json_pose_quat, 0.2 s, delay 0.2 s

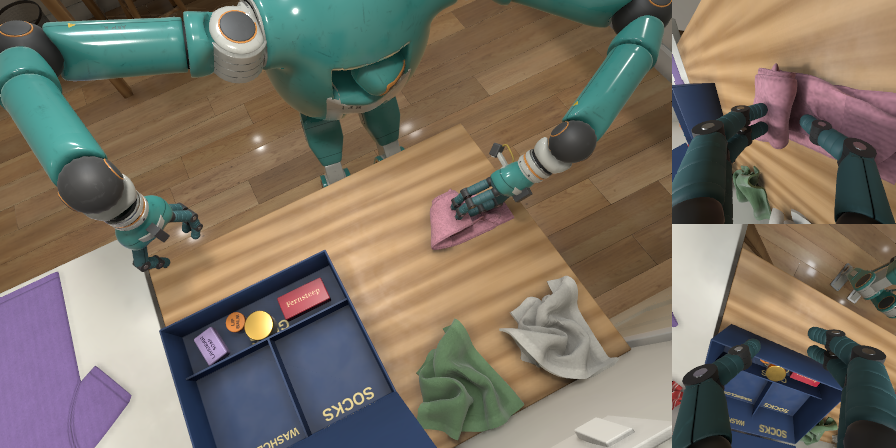R 370 -461 189, -1 1 -100, -58 82 1, 52, tips 0 -35 145, 12 34 147, -12 34 147. L 452 94 40, -4 -66 -75, 6 75 -66, 35, tips 0 27 146, 12 -26 147, -12 -25 147. Base. Camera 719 -216 852, -39 5 -92, 34 94 -9
{"right": {"position": [0.370, -0.461, 0.189], "rotation": [0.002, 0.302, -0.953, -0.004], "gripper": 0.052, "thumb": [0.000, -0.035, 0.145], "index": [0.012, 0.034, 0.147], "middle": [-0.012, 0.034, 0.147]}, "left": {"position": [0.452, 0.094, 0.040], "rotation": [0.009, -0.033, -0.934, 0.354], "gripper": 0.035, "thumb": [0.000, 0.027, 0.146], "index": [0.012, -0.026, 0.147], "middle": [-0.012, -0.025, 0.147]}, "base": [0.000, 0.000, 0.000]}

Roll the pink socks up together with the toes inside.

{"right": {"position": [0.370, -0.460, 0.190], "middle": [-0.012, 0.034, 0.146]}, "left": {"position": [0.453, 0.102, 0.038], "rotation": [0.006, -0.035, -0.974, 0.222], "gripper": 0.034, "thumb": [0.000, 0.026, 0.145], "index": [0.012, -0.025, 0.147], "middle": [-0.012, -0.026, 0.146]}}
